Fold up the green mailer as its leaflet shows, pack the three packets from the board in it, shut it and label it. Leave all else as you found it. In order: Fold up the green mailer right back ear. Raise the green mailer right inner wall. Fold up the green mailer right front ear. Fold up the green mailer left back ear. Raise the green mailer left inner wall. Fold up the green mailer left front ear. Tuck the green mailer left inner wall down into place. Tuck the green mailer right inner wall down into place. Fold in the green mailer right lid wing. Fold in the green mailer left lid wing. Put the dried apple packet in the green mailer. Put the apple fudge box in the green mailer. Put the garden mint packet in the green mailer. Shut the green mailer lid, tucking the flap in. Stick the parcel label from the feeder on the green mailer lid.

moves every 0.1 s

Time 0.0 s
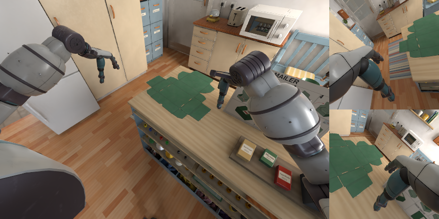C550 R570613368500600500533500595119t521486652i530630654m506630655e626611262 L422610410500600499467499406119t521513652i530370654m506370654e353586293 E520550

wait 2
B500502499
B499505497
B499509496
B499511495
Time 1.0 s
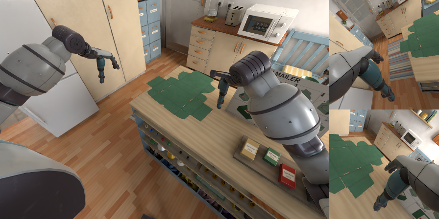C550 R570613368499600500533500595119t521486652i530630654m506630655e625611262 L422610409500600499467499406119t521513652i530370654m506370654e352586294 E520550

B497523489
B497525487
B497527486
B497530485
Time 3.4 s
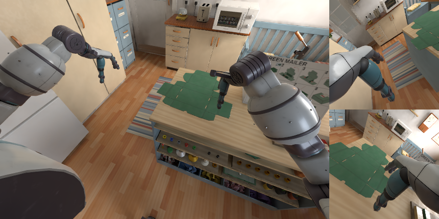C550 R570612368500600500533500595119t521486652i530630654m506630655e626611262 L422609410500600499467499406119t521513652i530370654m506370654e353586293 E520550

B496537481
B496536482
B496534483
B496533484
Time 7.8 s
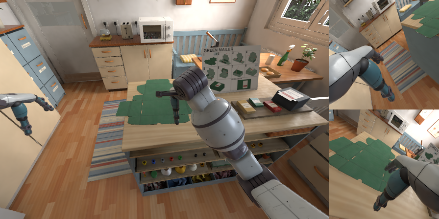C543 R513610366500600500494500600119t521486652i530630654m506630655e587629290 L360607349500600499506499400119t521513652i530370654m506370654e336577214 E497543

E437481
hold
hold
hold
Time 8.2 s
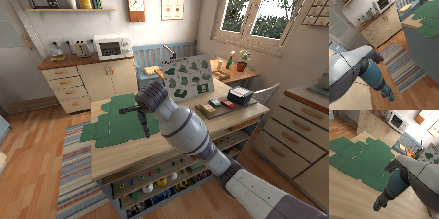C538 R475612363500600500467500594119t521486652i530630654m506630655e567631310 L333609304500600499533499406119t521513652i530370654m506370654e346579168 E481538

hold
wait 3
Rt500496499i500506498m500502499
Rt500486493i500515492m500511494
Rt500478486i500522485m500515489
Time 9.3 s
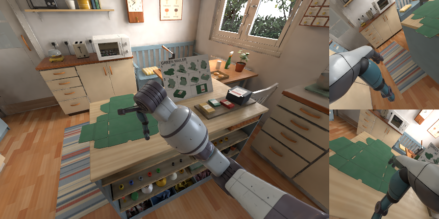C538 R475612363500600500467500594119t524457632i530659632m506656635e566631310 L333609303500600499533499406119t521513652i530370654m506370654e347579167 E481538

Rt498499498
Rm500502498
hold
R498500502499501500500e499497503
R495500504498502501500e499494507
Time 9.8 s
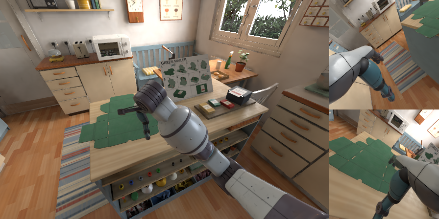C538 R474612363500600499467500594119t521456630i530660631m506660631e566631311 L333609304500600499533499406119t521513652i530370654m506370654e347579168 E481538

R492500507497503501500e499491510
R489500509496504502500e498488513
R487499511496506502500e498484516
R486499513495507503500e498481519
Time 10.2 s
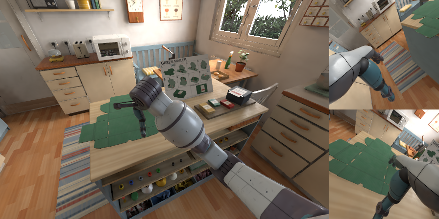C538 R471612366498600495472504596119t521456630i530660631m506660631e565626316 L332609304500600499533499406119t521513652i530370654m506370654e347579168 E481538

R486498516494509503500e498478521
R486497519494511503500e498474523
R487496521494512503500e499471524
R488496524493514503500e500468524
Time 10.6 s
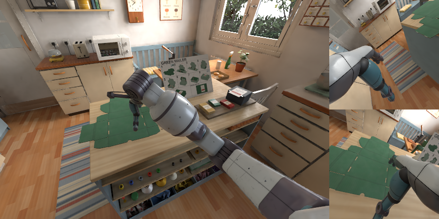C538 R465611372493599487485511598119t521456630i530660631m506660631e564615325 L333609304500600499533499406119t521513652i530370654m506370654e347579168 E481538

R491495526493516503500e499466524
R493492529494518503500e500463524
R496492531494520503500e501462523
R500489534494521503500e502459523
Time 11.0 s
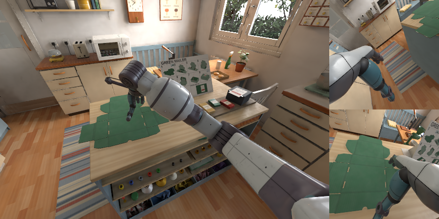C538 R461609383486597480507521597119t521456630i530660631m506660631e564600335 L333609304500600499533499406119t521513652i530370654m506370654e347579168 E481538

R503487535495522503500e502458521
R507484536496524503500e503458519
R510482537496525503500e503458517
R514481537497525503500e504458515
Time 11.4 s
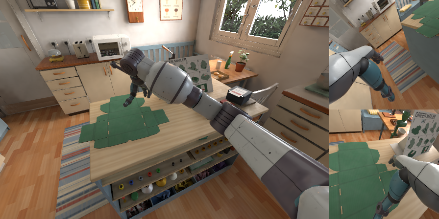C538 R462603399474594479541530586119t521456630i530660631m506660631e564583343 L333609303500600499533499406119t521513652i530370654m506370654e347579167 E481538

R516479536498524503500e504459512
R518477535499524503500e505460510
R520478533499523503500e505463509
R520478531499522503500e505467507
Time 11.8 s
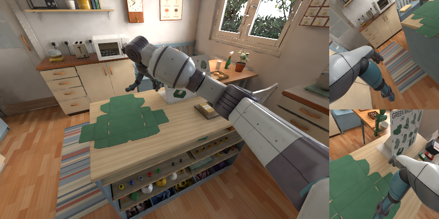C538 R469594414464592486566535566119t521456630i530660631m506660631e566567348 L332609304500600499533499406119t521513652i530370654m506370654e347579168 E481538

R520477528500521503500e504469505
R519478524500519503500e504472504
R518481520500516502500e504476503
R516485516500513502500e504482502
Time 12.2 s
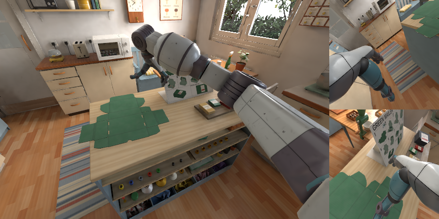C538 R475586424458591495579539548119t521456630i530660631m506660631e567556350 L332609304500600499533499406119t521513652i530370654m506370654e347579168 E481538

R512486513501510502500e504485501
R509491509501507501500e502488501
R505496505500504500500
R501498502
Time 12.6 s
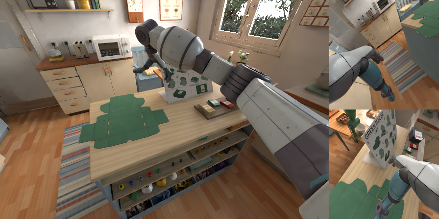C538 R480582429456590501584540537119t521456630i530660631m506660631e568551350 L332609304500600499533499406119t521513652i530370654m506370654e347579168 E481538

hold
hold
hold
R501514500t500502501i500498502m500499502 L516498513501500499500t500499500i500501500m500502500e495492508
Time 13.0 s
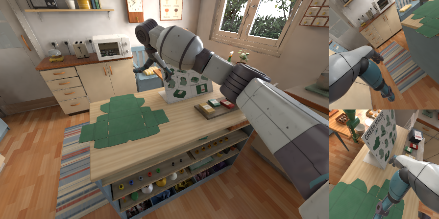C538 R480581429456590501584540537119t521456630i530660631m506660631e568551350 L333609304500600499533499406119t521513652i530370654m506370654e347579168 E481538

R501527500t500506504i500494505m500495505 L531498526502500497500t500495501i500505501m500505500e495500522
R501539501t500508509i500491508m500492508 L541497535502500497500t500492501i500508501m500508500e499517534
R500540502t500510509i500490509m500490509 L545498539502500496500t500490501i500509501m500510500e504532543
R500534501t500511509i500489509m500489509 L547497540502500496500t500490500i500510500m500511500e507535548
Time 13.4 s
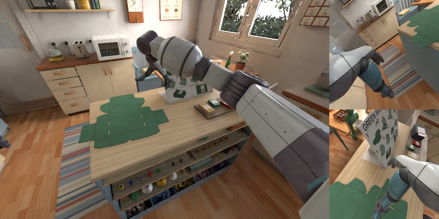C538 R480592429457590501584540537119t521463637i530653637m506654638e569557349 L345608314503600501533500406109t522507653i530378655m506376654e346584180 E481538

R500518500t500510506i500489509m500489509 L548497540502500496500t500490500i500510500m500511500
Ri500489508m500489508 L548495540503500496500t500496500i500501500m500502500
Rt500504502i500489507m500489507 L549496540503500496500t500483501i500510501m500506500
Rt500502502i500489507m500489507 L549497541503500496500t500497500i500502500m500502500
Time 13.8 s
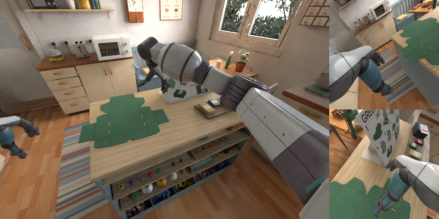C538 R480599429457590501584540537119t521475645i530638649m506638650e570559349 L367606333510599505534501406087t522494654i530387655m506387654e350596201 E481538

Rt500502501i500489505m500489504 L548497541503500496500m500503500
Rt500505503i500489503m500489502 L548497541502500496500i500498499
Rt500508505i500490502m500489501 L548497541502500496500
Rt500510505i500492500m500489500 L549496541503500496500t500501500
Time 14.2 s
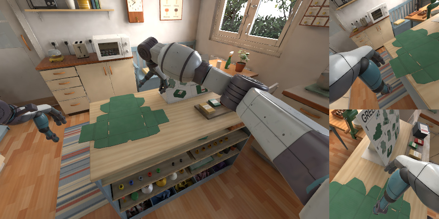C538 R480599429457590501584540537119t521479648i530625654m506626654e570559349 L385605348515599507534502406084t522493653i530390655m506389654e359604223 E481538

Rt500511504i500492500m500489500 L548497540503500496500
Rt500511503i500491500m500489500 L548497540503500496500
Rt500509501i500491500m500489500 L548497541503500496500
Rt500510500i500490500m500489500 L549496541503500496500
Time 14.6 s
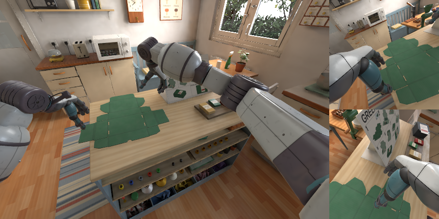C538 R480599429457590501584540537100t521492653i530613654m506612654e570559349 L405604365521597510534503406084t521494653i530390655m506389654e370609242 E481538

Rt500510500i500490500m500489500 L548496541503500497500
Rt500510500i500489500m500490500 L548497540503500497500
Rt500510500i500489500m500490500 L548497540503499496500e532500539
Rt500511500i500489500m500489500 L538497532
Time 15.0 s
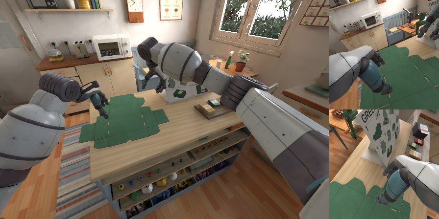C538 R480599429457590501584540537070t521506653i530598654m506596654e570559349 L427602384526596514534504406084t521494653i530390655m506390654e383610260 E481538

Rt500511500i500489500m500489500 L520498516502500498500
Rt500511500i500489500m500489500
Rt500511500i500489500m500489500
Rt500511500i500489500m500493500 L498500499
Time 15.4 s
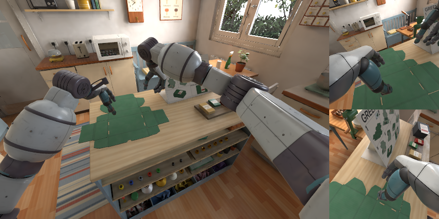C538 R480599429456590501584540537043t521520653i530584655m506582655e570559349 L432601388528595515534505406084t521494653i530390655m506390654e386610264 E481538

Rt500511500i500495500m500495500
Rt500511500i500495500m500496500 L500501501
R501501501t500512500 L500501501
R501500501t500503499
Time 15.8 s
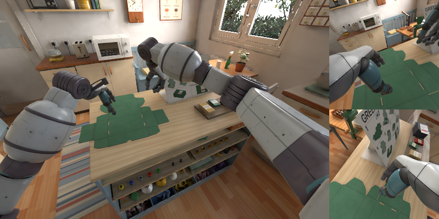C538 R480599429456590501584540537025t521532653i530577655m506577655e570559349 L432602388528595515534505406084t521494653i530390655m506390654e386610264 E481538

Rt501513496i500490497m500495498
Rt500502500i501500500m499500500 L500500500
Rt500501501m500501500
Rt499499502i500505502
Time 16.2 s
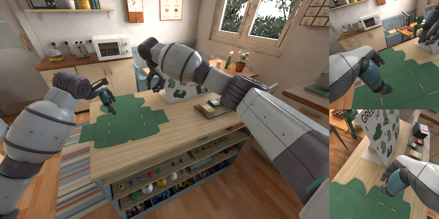C538 R480599430456590501584540537015t522539653i530574654m505575654e570559349 L432602388528595515534505406084t521494653i530390655m506390654e386610264 E481538

Rt501507498i499496498m500498499 Le487488499
Rt502518495i499488496m500494498 Le475475497
Rt500499500i500501500m500501500 L499499500e470468496
Rm500503501 Le472467496
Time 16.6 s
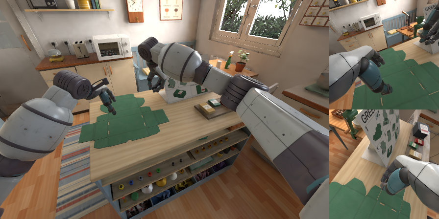C538 R481599430456590501584540537000t523550650i529568652m506572653e570559349 L432602388527595515534505406084t521494653i530390655m506390654e378603263 E481538

Rt499491503 Le474467496
Le476466497
Le478466497
Le480466498
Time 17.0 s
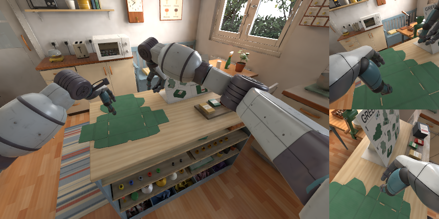C538 R480599430456590501584540537015t521540653i530575654m506576654e570559349 L432602389527595515535505406084t521494653i530390655m506390654e369589261 E481538

Le484468498
hold
hold
hold
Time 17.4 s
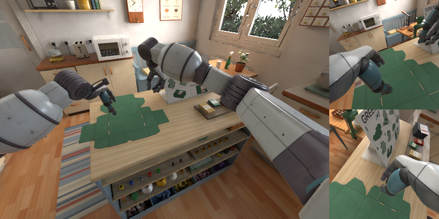C538 R480599430456590501584540537015t521540653i530575654m506576654e570560349 L432602389528595515534505406084t521494653i530390655m506390654e364581261 E481538

hold
hold
R498515499 L500516499
R497531499 L501533499e501513494
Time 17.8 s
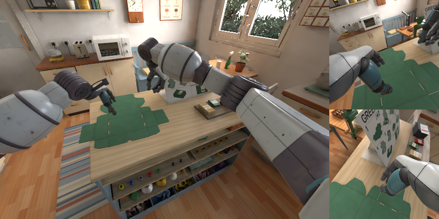C538 R480599430456590501584540537015t521540653i530575654m506576654e570560349 L432602389528595515534505406084t521494653i530390655m506390654e365582261 E481538

R496542499 L501546499e501517492
R496539500 L500543500500499500500
R496537499 L500542499
R496538498e499515496 L501540498
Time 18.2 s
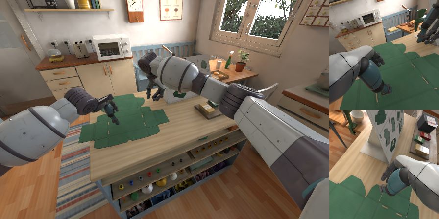C538 R479615429457590501584540537015t522540653i530575654m506576654e569568347 L433619388528595515535505406084t521494653i530390655m506390654e366589257 E481538

R496537498 L501534498
R497534499 L500525499
R498526500 L500519500
R500515500 L500514501
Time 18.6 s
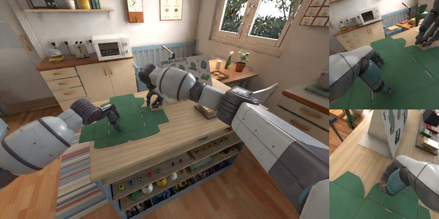C538 R477629429456590501584540537015t522540653i530575654m506576654e568574346 L433631388528595516535505407085t522495653i530390655m506390654e367594255 E481538

R500507500 L501515500
hold
Lt499499500
Rm500501501
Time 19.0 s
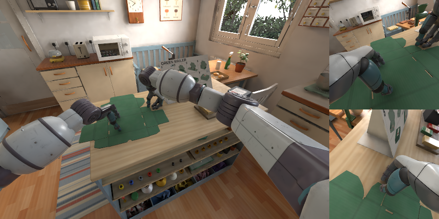C538 R477632429456590502584540537014t522540653i530575654m506575654e567575347 L432632389528595515535505406085t522495653i530390655m506389654e367594257 E481538

L501514500t498499500m499500501
Rm500502501
R498502502
R494502500m500503501 L501514499
R489503499m500503502 L501514498
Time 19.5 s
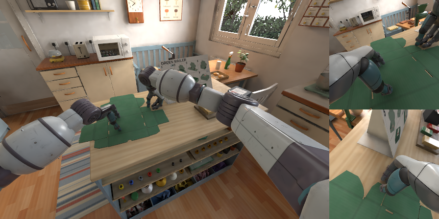C538 R477632429457590501584540537014t522540653i530575654m506575654e567575347 L432631388528595515535505406085t522495653i530390655m506389654e367594256 E481538

R487503498 L501514498t498499501m499501501
R488503498m500503502
R492503499 Lm499503501
Lt497501500
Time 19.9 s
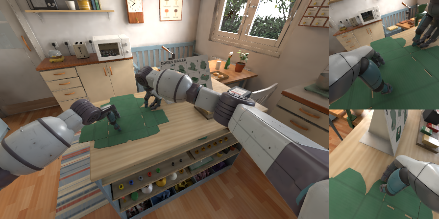C538 R474631428457590502584539537016t522540653i530575654m506577655e564575347 L432631388528595515535505406083t522492654i530390655m506387655e367594256 E481538

R496501501 Lt497502500m499504501
R495497501 Lt499499500i500502500m500502500
R495492500m500499500e501493502 Lt500494500i500506500m500503500
R494487500m500496499 Lt500489499i500508500m500504499
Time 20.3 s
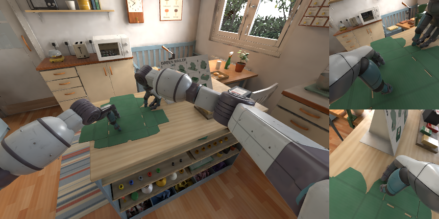C538 R473629427457590501584539537018t522540653i530575654m506582657e564574347 L432631388528595515535505406082t522492654i530392655m506388654e367594256 E481538

R493483500m500493498 Li500505500
R489484499m500492497 Lt499493500i500500501m499506500
R485484497m500491496 Lt499496500i500497500m499504500
R481485495m500489496 L500514501t499498501i500496500
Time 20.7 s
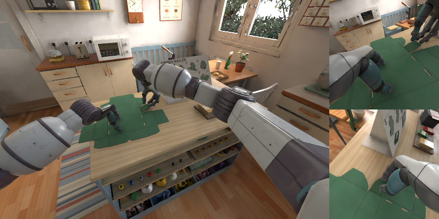C538 R471622427457590502584539537018t522540653i530575654m506582656e563571348 L432631387528595515535504406079t522491653i530395655m506388654e366594256 E481538

R478488494m501489496 Lt499499501m500503501
R475493493m501490497 Lt499499500i500498500m500502501
R473498492m500495499 Lt499500500i500498500
R473501493m499501502e483498500
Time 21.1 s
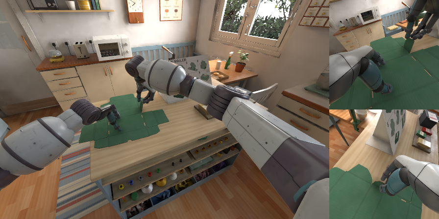C538 R463617424457590502584540537010t522540653i530575654m507567650e557569349 L433631388528595515535504406081t523492653i530392655m507389654e367594256 E481538

R474505493m499505503 Lt499501500
R475510493m499508504 Li500499500
R476516493m500509505
R479520495m500508504
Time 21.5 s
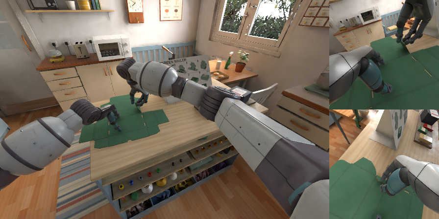C538 R454618421457590501584540537013t522540653i530575654m506572653e549570348 L432631388528595515535505406082t523492653i530391655m507389654e367594256 E481538

R483520497m500505502
R487523497m500504501
R491525498e495508497
R494524500 Le500503497
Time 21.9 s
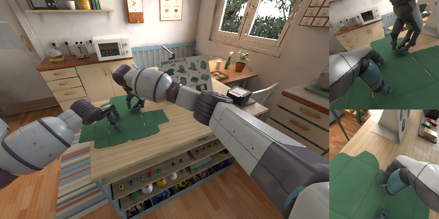C538 R447628418456590501584540537016t522540653i530575654m506578655e545573347 L432631388528595515535505406082t523493653i530391655m507390654e367594256 E481538

R498515502m500501500
R498506501m500503501
R499487501m500504502 Lt499501500m499501500
R502466502m499504503
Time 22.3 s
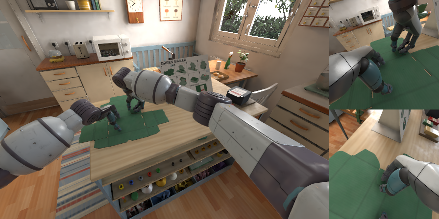C538 R447628418457590501584540537015t522540653i530575654m506577654e544573347 L432631388528595515535505406082t522493653i530391655m506390654e366594256 E481538

R509451503
R518454502m500499500e518479506 L501514499
R531471501m500498499e532487504
R545488502e545497501
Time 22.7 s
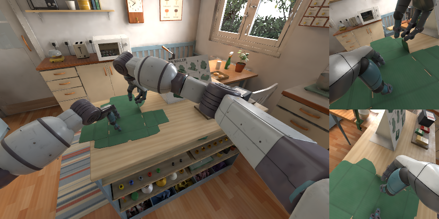C538 R452611419456590502584540537016t522540653i530575654m506578656e552566349 L433631388528595515535505406082t523492653i530391655m506389654e366594256 E481538

R553503500m500499499e552506498
R554507498e553507495
R552513495e552509492
R550516494e550509490
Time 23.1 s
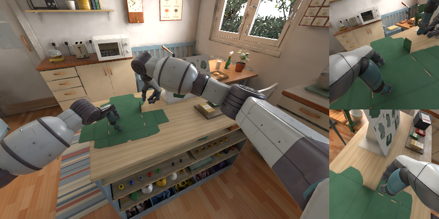C538 R476611417456590502584540537015t522540653i530575654m506576654e573568347 L432631387528595515535505406082t522493653i530391655m506389654e366594256 E481538

R549521492e549510487
R548521492e548509485
R548521492e546507484
R545523492
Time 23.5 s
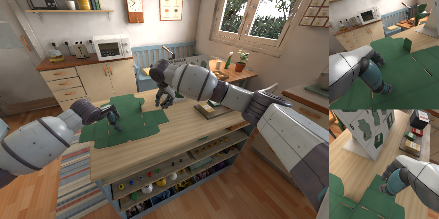C538 R496619413456590502584540537015t522540653i530575654m506576654e593572342 L433631388528595515535505406082t522493653i530391655m506389654e366594256 E481538

R531527494
R513529496
R501526499
R498518501
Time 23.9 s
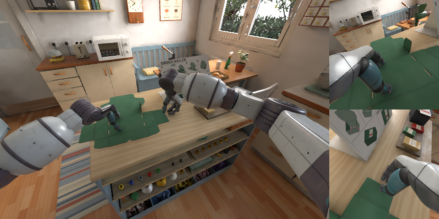C538 R504630411456590501584540537015t522540653i530575654m506576654e601577338 L432631388528595515535505406082t522492653i530391655m506389654e366594256 E481538

R499510502
hold
R500503501500500500500
hold
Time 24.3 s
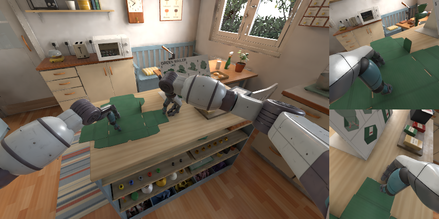C538 R504631411456590502584540537014t522540653i530575654m506575654e601577337 L432631388528595515535505406082t523492653i530391655m506389654e366594256 E481538

R498503501m500502501
R494503500
R488503498m500502502 L500514500
R485503497
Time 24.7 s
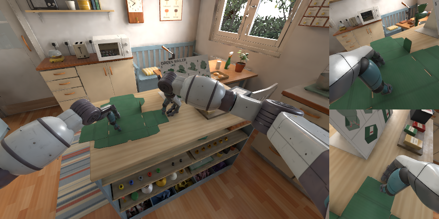C538 R502631410456590502584540537014t522540653i530575654m506575654e599578338 L432631388528595515535505406082t522492653i530391655m506389654e366594256 E481538

R485503497500499500500e492499504
R490504499m500502501
R492505500
R494504501
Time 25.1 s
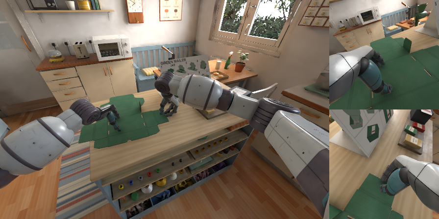C538 R500631410457590502584539538016t522540653i530575654m506579655e597577339 L432631388528595515535505406082t522492653i530391655m506389654e366594256 E481538

R494502501m500497500
R494500501m500495500
R494498501m501494499
R494496500m501492498
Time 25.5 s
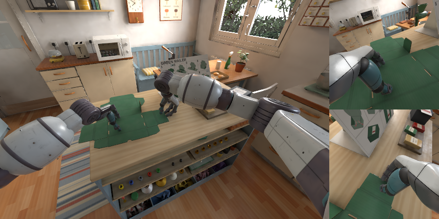C538 R499630409457590501584539538018t522540653i530575654m505582657e597576339 L432631388528595515535505406082t522492653i530391655m506389654e366594256 E481538

R494493500m501490496
R493491500m500488495
R491490500m500487495
R490489499m500486494
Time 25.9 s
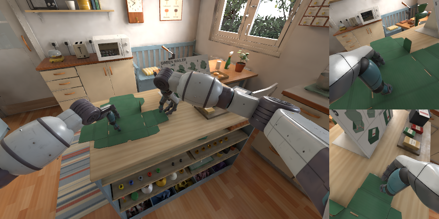C538 R499626409457590502584539538018t522540653i530575654m506583657e596575340 L432631388528595515535505406082t522493653i530391655m506389653e366593256 E481538

R488488498m501484494
R485488497m501484494
R483491496m501484494
R485497497m500485495
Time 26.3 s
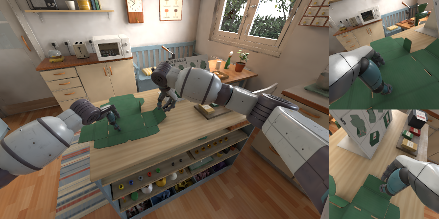C538 R497620409457590502584539538015t522540653i530575654m506577654e594573341 L432631388528595515535505406082t522493653i530391655m506389654e366594256 E481538

Rm500490497
Rm500498501
Rm500504503
Rm500508505
